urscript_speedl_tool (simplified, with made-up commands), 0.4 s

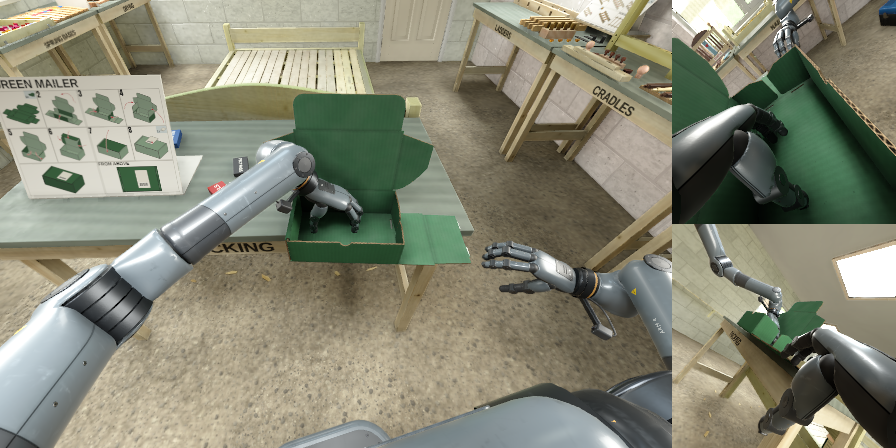R 374 553 341, -69 65 33, -60 -76 26, 86, tips 17 -5 124, 28 98 125, 6 98 125, -17 98 121. L -4 507 449, 1 100 1, -99 1 -12, 80, tips 17 3 123, 28 -94 125, 6 -94 124, -17 -95 121. Base. Head -15 48. Camera 1305, 0 74 67, 100 0 0

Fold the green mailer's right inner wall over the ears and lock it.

right: speedl(in_tool([0.024, 0.024, 0.159, -0.19, 0.19, -0.15]), a=5)
right: rq_move(26)
right: set_thumb([0.000, 0.000, 0.000])
right: set_index([0.000, 0.000, 0.000])
right: set_middle([0.000, 0.000, 0.000])
right: set_ring([0.000, 0.000, 0.000])
left: speedl(in_tool([0.000, 0.000, 0.000, 0.00, 0.00, 0.00]), a=5)
left: rq_move(46)
left: set_thumb([0.000, 0.000, 0.000])
left: set_index([0.000, 0.000, 0.000])
left: set_middle([0.000, 0.000, 0.000])
left: set_ring([0.000, 0.000, 0.000])
set_base([0.000, 0.000, 0.000])
set_head([0.00, 0.00])
